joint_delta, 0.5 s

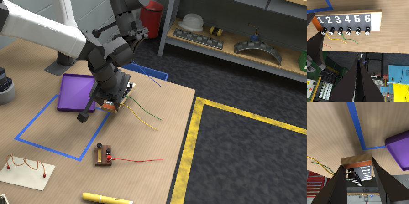R joints 50 28 88 35 74 -38, 351 82 52, 9 54 -84, -99 -1 -11, 49. L joints 15 -18 117 45 86 -2, 344 214 152, 54 -21 -81, 32 95 -4, 3. Camera 615 -600 654, -15 78 -60, 93 32 18

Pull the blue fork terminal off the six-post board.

R488541526442471558490 L523413566586365270497
